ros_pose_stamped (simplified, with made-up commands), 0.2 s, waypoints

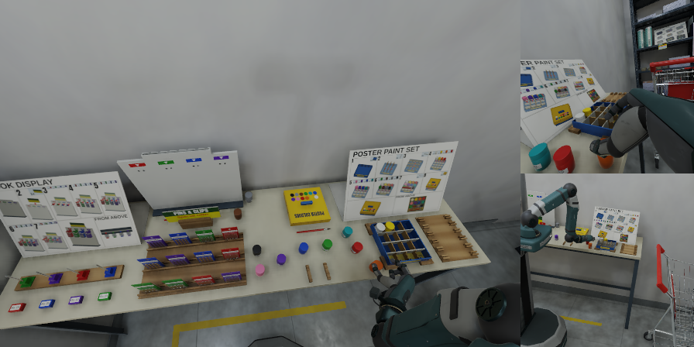R 379 406 85, 6 82 -57, 98 7 21, 29, tips 15 16 125, 15 77 126, 6 43 74. Base. Head 83 52. Camera -51 248 825, 8 62 -78, 99 -12 0
pose: {position: {x: 0.3786, y: 0.4058, z: 0.0846}, orientation: {x: -0.567, y: -0.680, z: -0.378, w: 0.271}}
gripper: {position: 0.0289}
thumb: {thumb_x: 0.0150, thumb_y: 0.0164, thumb_z: 0.1248}
index: {index_x: 0.0152, index_y: 0.0772, index_z: 0.1256}
middle: {middle_x: 0.0064, middle_y: 0.0433, middle_z: 0.0741}
base: {forward: 0.0000, left: 0.0000, turn_left: 0.000}
head: {pan: 1.448, tilt: 0.899}

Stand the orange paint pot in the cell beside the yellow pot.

pose: {position: {x: 0.3778, y: 0.4077, z: 0.0856}, orientation: {x: -0.552, y: -0.731, z: -0.335, w: 0.219}}
gripper: {position: 0.0292}
thumb: {thumb_x: 0.0151, thumb_y: 0.0165, thumb_z: 0.1248}
index: {index_x: 0.0152, index_y: 0.0771, index_z: 0.1256}
middle: {middle_x: 0.0057, middle_y: 0.0439, middle_z: 0.0740}
base: {forward: -0.0002, left: 0.0000, turn_left: 0.000}
